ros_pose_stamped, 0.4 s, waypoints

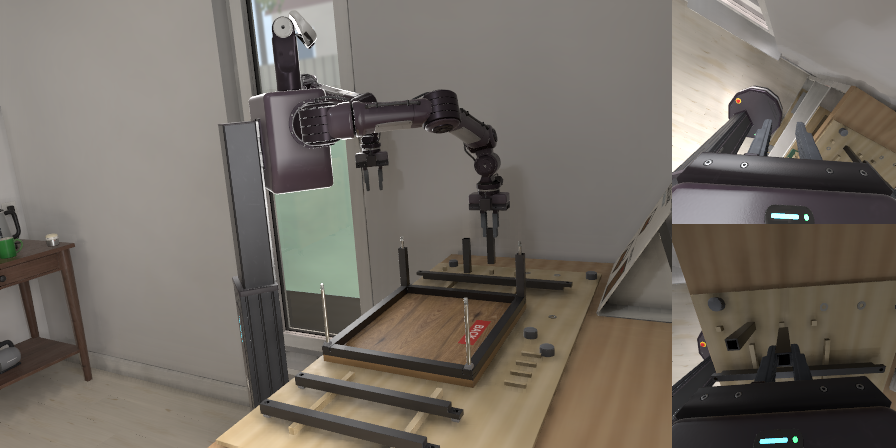R 591 -143 142, 0 0 -100, 69 -72 0, 20. L 371 231 269, 0 0 -100, 91 -41 0, 34. Base. Camera -299 -1605 564, 27 94 -21, 95 -29 -9
right_pose: {position: {x: 0.5914, y: -0.1426, z: 0.1423}, orientation: {x: 0.929, y: 0.371, z: 0.002, w: 0.000}}
right_gripper: {position: 0.0195}
left_pose: {position: {x: 0.3706, y: 0.2309, z: 0.2693}, orientation: {x: 0.839, y: 0.543, z: 0.000, w: 0.002}}
left_gripper: {position: 0.0335}
base: {forward: 0.0000, left: 0.0000, turn_left: 0.000}

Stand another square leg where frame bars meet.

right_pose: {position: {x: 0.5515, y: -0.2286, z: 0.2528}, orientation: {x: 0.873, y: 0.489, z: 0.002, w: 0.001}}
right_gripper: {position: 0.0000}
left_pose: {position: {x: 0.3702, y: 0.2302, z: 0.2696}, orientation: {x: 0.839, y: 0.544, z: 0.000, w: 0.002}}
base: {forward: -0.0001, left: -0.0001, turn_left: 0.000}
